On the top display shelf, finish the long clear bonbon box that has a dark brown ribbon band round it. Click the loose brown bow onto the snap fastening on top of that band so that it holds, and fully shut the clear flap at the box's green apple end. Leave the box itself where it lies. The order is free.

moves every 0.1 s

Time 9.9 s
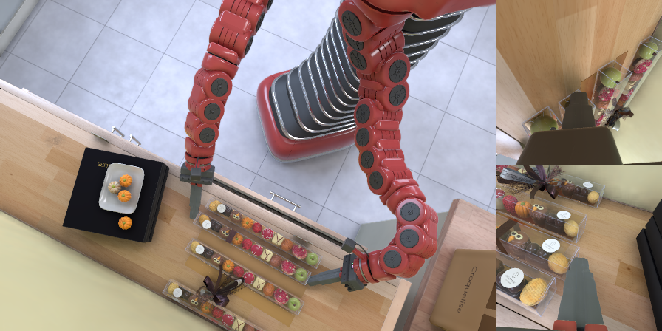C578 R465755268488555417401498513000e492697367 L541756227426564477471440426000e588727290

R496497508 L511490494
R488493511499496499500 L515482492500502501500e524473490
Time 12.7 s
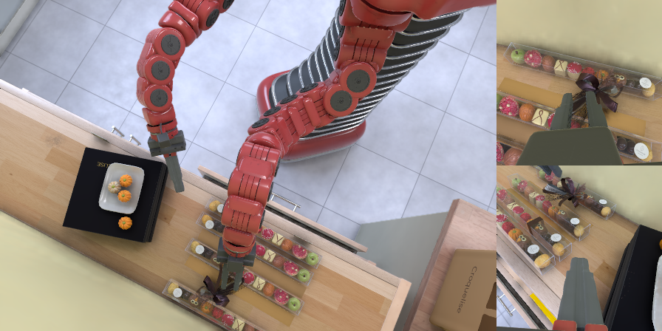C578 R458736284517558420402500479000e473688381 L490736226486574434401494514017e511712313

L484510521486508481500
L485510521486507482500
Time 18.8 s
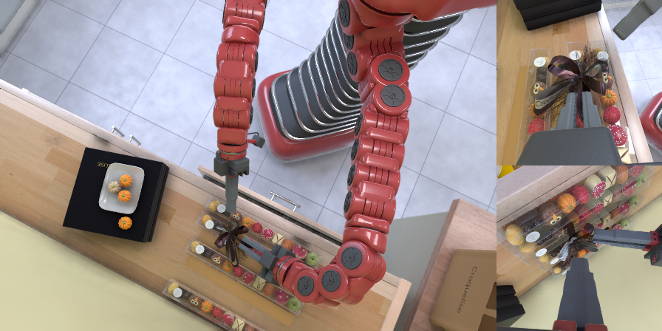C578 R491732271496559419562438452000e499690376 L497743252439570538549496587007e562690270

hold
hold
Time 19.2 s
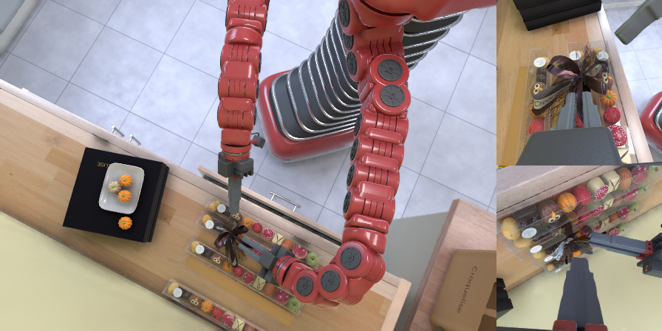C578 R492732270496558419569443455000e500692376 L497743252439570538549496587008e561690270

R501498502499500500500
hold
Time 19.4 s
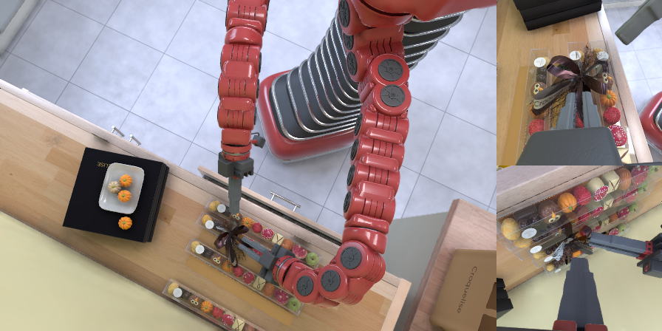C578 R492731270496558419569442455000e500692376 L497743252439570537549496587008e561690270

hold
hold
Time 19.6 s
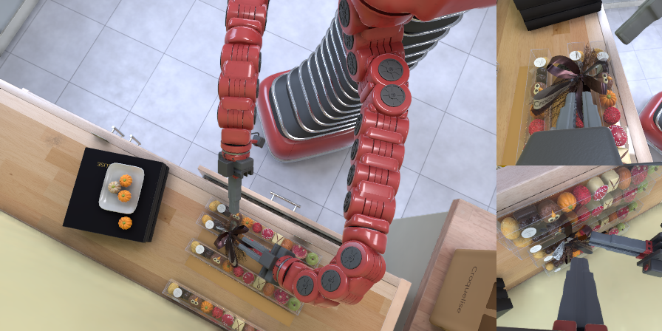C578 R492731270496558418569442456000e500692376 L497743252439570537549496587008e561690270

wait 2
R501499501
L502499503
hold
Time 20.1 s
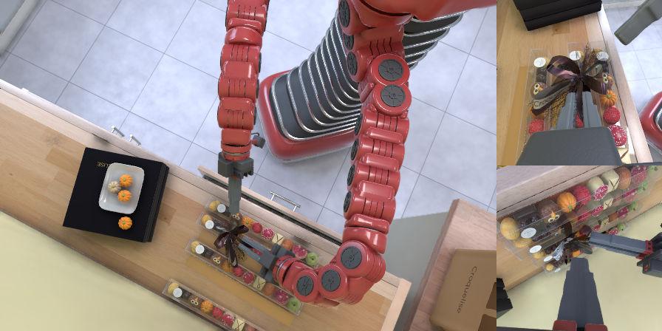C578 R492731270496558418569442456000e500692376 L497743252439570537549496587008e562690270

hold
hold
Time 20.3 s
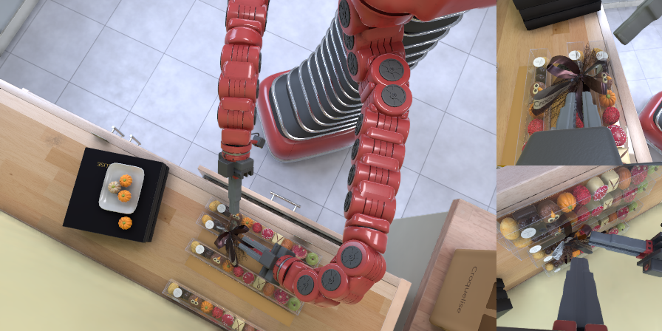C578 R492732270496558418569442456000e500692376 L497743252439570537549496587008e562690271

L501498501500501501500
L501500500499502502500e495498497
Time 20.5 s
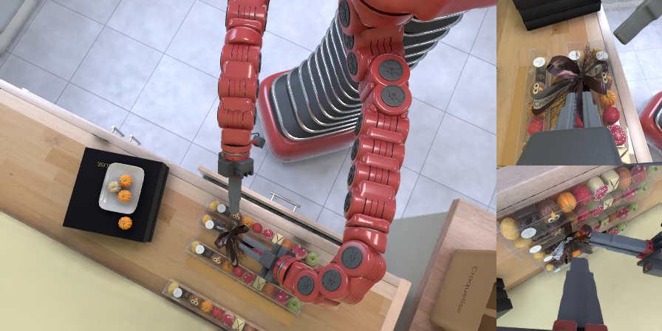C578 R492731270496558418569442456000e500692376 L498743252439570538549496587008e562690271

Re499497498 L502502499498504503500e495499496
Re501501497 L502503499497505504500e495499496
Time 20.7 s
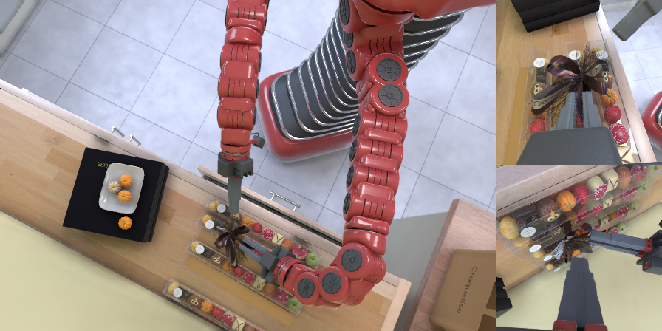C578 R492731270496557418569442456000e500691376 L498744251439569538551498586008e561690270

L502505499
L501505501e495497498
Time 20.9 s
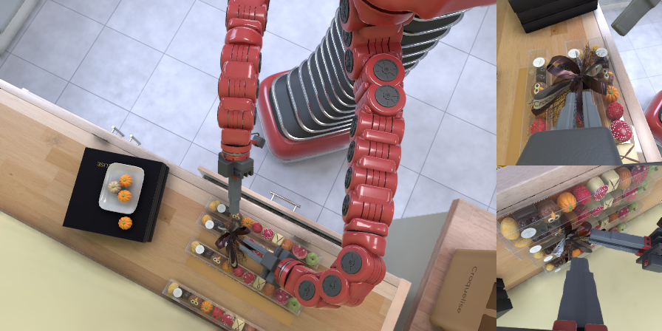C578 R492732270496558418569442456000e500692376 L498745251438568539553500585008e561690269

L501505501
L501505502499500500500e496492499
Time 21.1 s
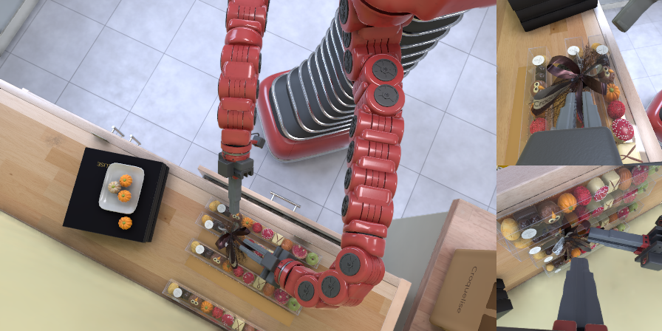C578 R492732270496558419569442456000e500693376 L498746251438568539554500584008e560690269

R501497501 L501504502
L501504503
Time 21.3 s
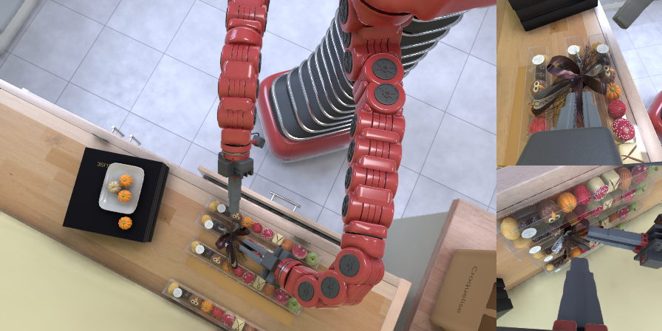C578 R492732270496558418569442456000e500693376 L498746251438568539553501585008e560688269

L501505503
R501499501 L501499502
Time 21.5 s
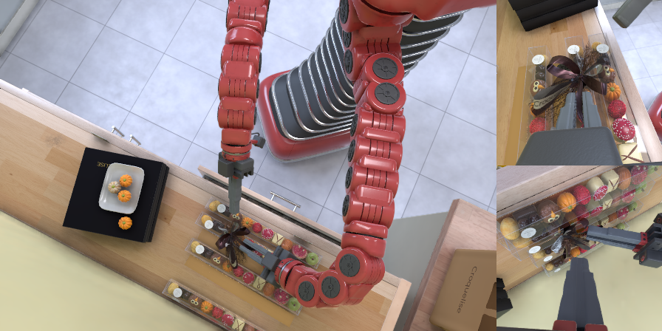C578 R492731270496558418569442456000e500693376 L498747251437568538553501585008e560688269

hold
hold
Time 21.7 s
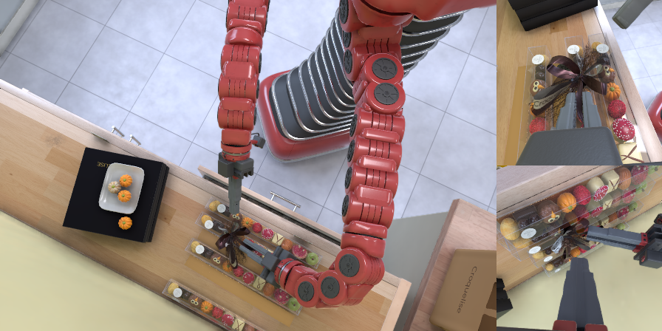C578 R492732270496558418569442456000e500693376 L498747251438568539554501584008e560688269

hold
R501498502
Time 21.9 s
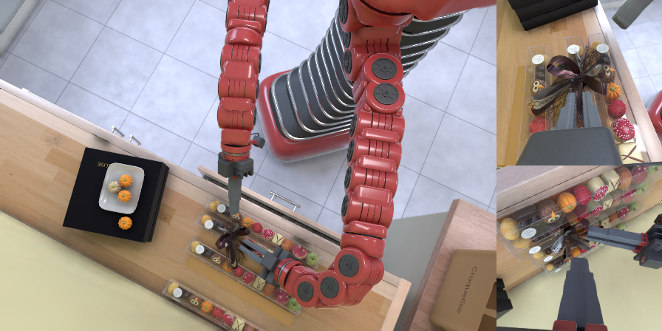C578 R492732270496558418569442456000e500693376 L498747251438568539554501584008e560688269

hold
hold
R500502495500501500500 L501499503
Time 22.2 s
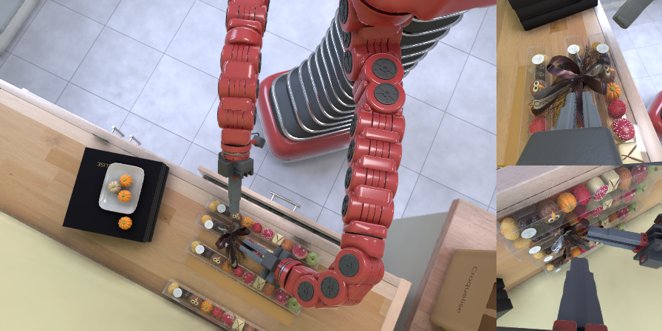C578 R492732270496558418569442456000e500693376 L498747251438568539553501585008e560688269

R500508486500503500500
R500514475500506500500
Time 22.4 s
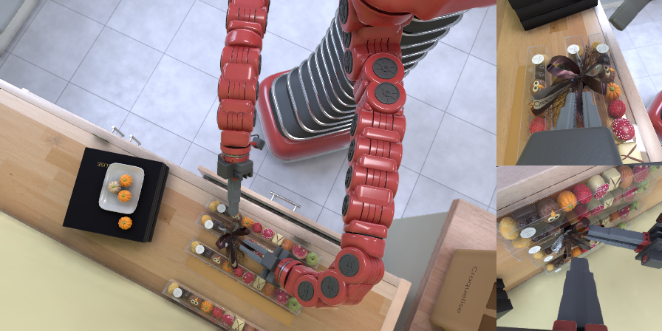C578 R492732268495558418568442455000e501693374 L498747251438568538553501585008e560688269

R501519468500508500500
R501520467500509500500 L501499502
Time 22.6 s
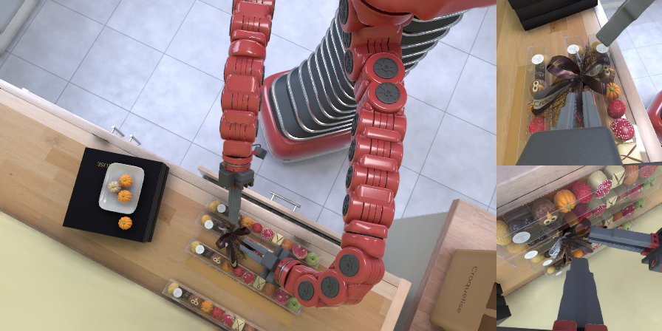C578 R491736263492558419566442452000e503693369 L498747251438568538553501585008e560688269

R502518470499508500500
R501519480500506501500
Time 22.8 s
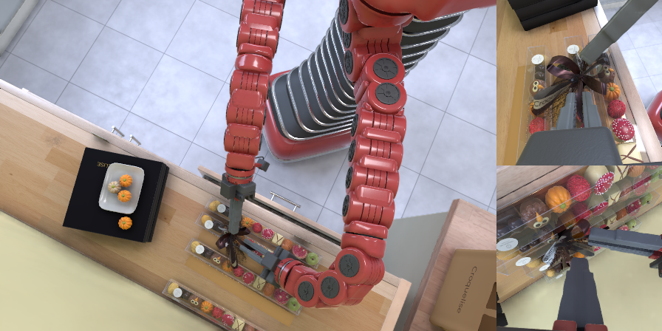C578 R492740257489558419564442449000e507693362 L498747251438568539553501584008e560688269

R500518488
R500517496
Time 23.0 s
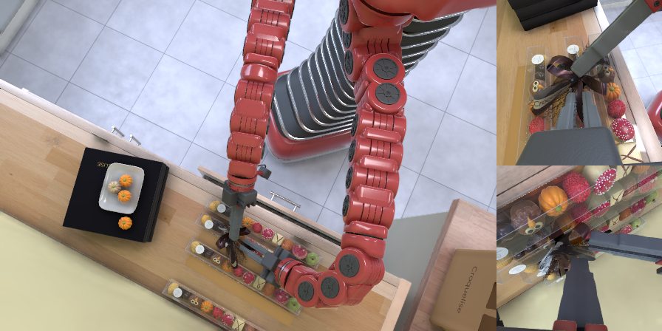C578 R491742254487558419563442448000e511696359 L498747251438568539553501584008e560688269

R501515500
R501511501 L500499502
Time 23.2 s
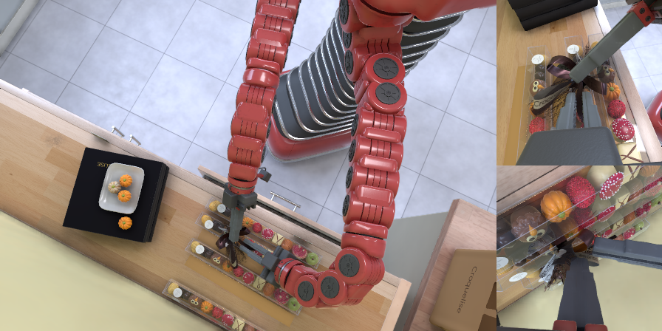C578 R492745254486558419563442448000e512699358 L498747251438568538553501585008e560687269

R500511502
R499511503
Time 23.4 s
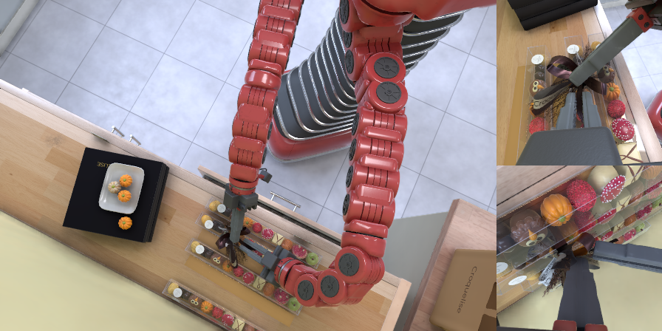C578 R492746253486557419563442448000e513699357 L498747251438569538553501585008e560687269

R499513503
R499512504
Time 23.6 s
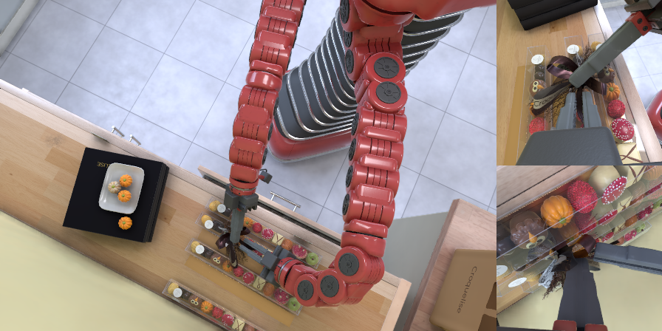C578 R492746253486557419563442448000e513700357 L498746251438569538553501585008e560688269

hold
R500512505501500499500
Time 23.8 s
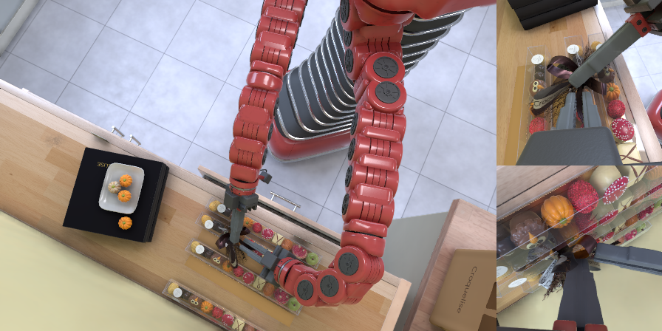C578 R492747253485556419563442448000e514700356 L498746251438569538553501585008e559688269

hold
R500511505
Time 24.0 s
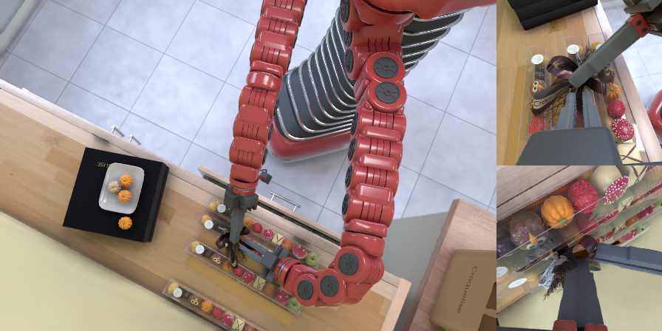C578 R492747253485556419563442449000e514700357 L498746251438569538553501585008e559688269

hold
R500508505
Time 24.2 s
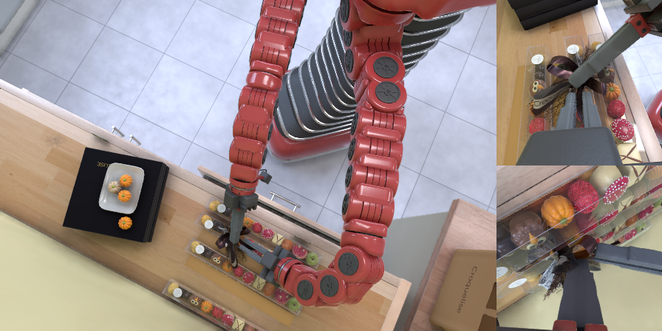C578 R492747253485556418563442449000e514701357 L498746251438569538553501585008e559688269

R501500505
R501490507
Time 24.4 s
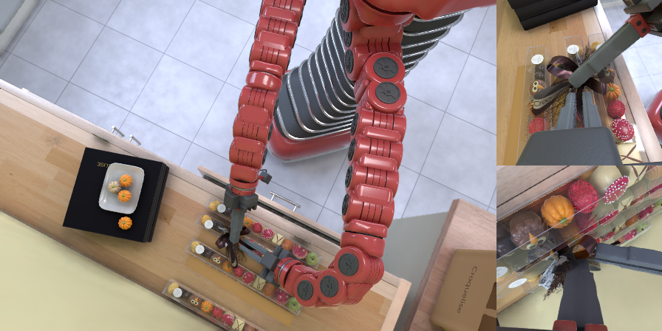C578 R492747253485557419563442448000e513700357 L498746251438569538553501585008e559688269

R502479512
R503471518e489497519
